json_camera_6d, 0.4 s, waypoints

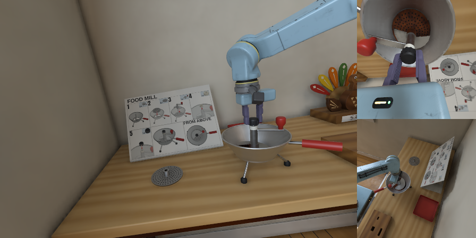R 217 3 503, 16 95 27, -98 18 -6, 30. Camera 338, -17 -95 -26
{"arm": {"position": [0.217, 0.003, 0.503], "rotation": [0.103, 0.256, -0.961, -0.982, 0.180, -0.058], "gripper": 0.030}}

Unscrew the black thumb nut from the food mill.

{"arm": {"position": [0.223, 0.007, 0.491], "rotation": [0.813, 0.029, -0.581, -0.559, 0.317, -0.766], "gripper": 0.020}}
